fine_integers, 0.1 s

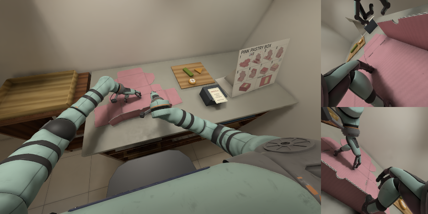R 444 -77 893, 25 -1 -97, 96 -9 25, 26, tips 16 13 92, 13 68 91, 5 37 62. L 557 43 813, 2 -3 -100, -18 98 -3, 81, tips 14 8 102, 18 -89 104, 6 -89 105. Base. Head -14 53. Camera 100 -18 1398, 51 -15 -85, -25 -97 2
44442,-7677,89340,21830,19881,2589,2624,1561,1344,9153,1291,6803,9111,532,3653,6224,55698,4295,81281,-2759,31116,-423,8060,1374,840,10194,1784,-8902,10427,574,-8850,10496,0,0,0,-2496,9293

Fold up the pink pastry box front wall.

46307,-9331,89717,20605,21230,2637,2894,1261,1044,9053,1261,6796,9112,533,3654,6234,55560,4496,79742,-2856,31245,-179,8060,1611,655,10193,1784,-8897,10428,311,-8736,10691,7,4,1,-2490,9291
